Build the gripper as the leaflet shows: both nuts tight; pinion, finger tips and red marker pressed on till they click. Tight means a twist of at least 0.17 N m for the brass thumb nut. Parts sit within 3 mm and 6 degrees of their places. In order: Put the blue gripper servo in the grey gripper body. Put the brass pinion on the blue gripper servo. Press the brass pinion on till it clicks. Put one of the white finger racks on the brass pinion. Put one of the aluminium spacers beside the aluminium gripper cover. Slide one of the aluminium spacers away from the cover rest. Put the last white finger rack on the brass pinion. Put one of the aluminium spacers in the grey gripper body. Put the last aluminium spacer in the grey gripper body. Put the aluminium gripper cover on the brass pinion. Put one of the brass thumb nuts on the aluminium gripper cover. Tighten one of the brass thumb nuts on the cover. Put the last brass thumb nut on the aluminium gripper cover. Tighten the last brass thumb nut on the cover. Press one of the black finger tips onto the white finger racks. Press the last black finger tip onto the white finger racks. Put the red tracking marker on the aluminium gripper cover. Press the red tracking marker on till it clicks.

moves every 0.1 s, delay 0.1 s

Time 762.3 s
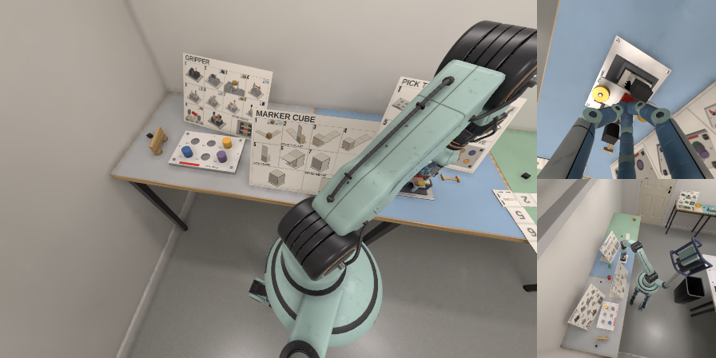C557 R642653362500600500518500598000t500495646i505504647m494504646e580539330 E437557

R497459499504500495500t500476501i519510500m481510500
R495454497508500488500t500480501i520511501m481511502
R493451495511500483500t500486501
R490454493513500480500m493504501
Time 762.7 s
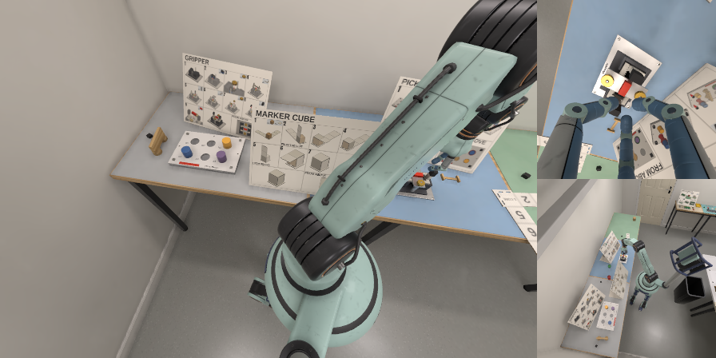C557 R641637361509599506517492598030t500475647i519511646m480511646e570527324 E437557

R487459491513500480500t500497500
R482462488510500484500i501501500
R478465485506500491500
R478472485498500503500
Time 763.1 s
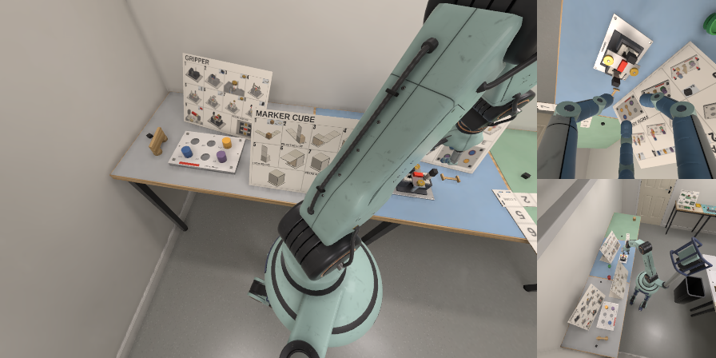C557 R636618358536590523512471595044t500470647i526515647m474515647e550511312 E437557

R480479486492500513500
R484485488490500514500
R488490491492500511500
R493495495495500507500
